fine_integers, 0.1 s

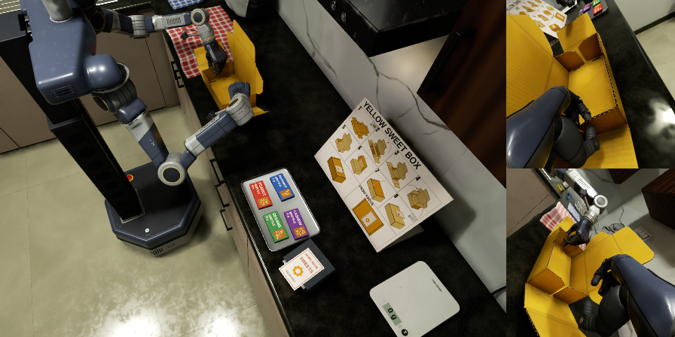R 484 -221 149, 35 30 -89, 15 91 38, 14, tips 17 26 107, 17 67 108, 6 43 74, -10 40 66, -22 40 60. L 495 79 42, -9 -4 -100, -23 97 -2, 0, tips 17 -36 106, 19 -50 106, 6 -45 63, -10 -43 55, -22 -41 51. Base. Camera 129 -1045 1067, 24 48 -84, 90 -44 0
48441,-22097,14870,3123,27532,5028,1417,1679,2598,10676,1746,6724,10804,636,4306,7406,-983,4038,6576,-2153,3952,5959,49501,7886,4175,3571,-30277,399,0,1706,-3614,10593,1949,-5015,10650,643,-4527,6277,-987,-4268,5549,-2158,-4149,5083,0,0,0

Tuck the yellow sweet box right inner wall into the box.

48207,-24638,15686,3824,28353,6291,1472,1682,2590,10677,1748,6727,10800,637,4344,7357,-986,4041,6553,-2157,3969,5933,49571,8158,3415,3707,-30110,208,0,2230,-5516,9410,2377,-3502,9437,640,-4452,6248,-1008,-4296,5527,-2127,-4118,5170,22,4,3
